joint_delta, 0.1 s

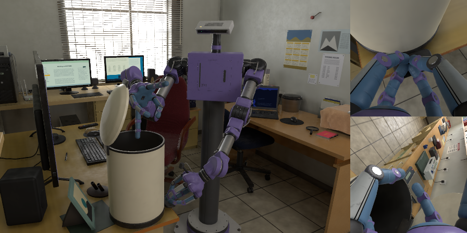R joints 43 14 92 -160 96 -161, 795 -202 459, 68 57 -46, 71 -66 23, 27, tips 0 -23 179, 145 0 158, 0 23 179, -146 0 158. L joints 46 -15 25 -151 65 -149, 741 -137 32, 22 -77 -60, -55 -61 57, 2, tips 0 13 180, 14 4 179, 3 -9 176, -9 2 176. Camera 1825 105 774, -94 -19 -29, -20 98 1

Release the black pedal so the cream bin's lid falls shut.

R514523543506561493499t500500500i502500499m500500500r500500500 L503501488504492496498t500494497i495501498m500501500r500493500
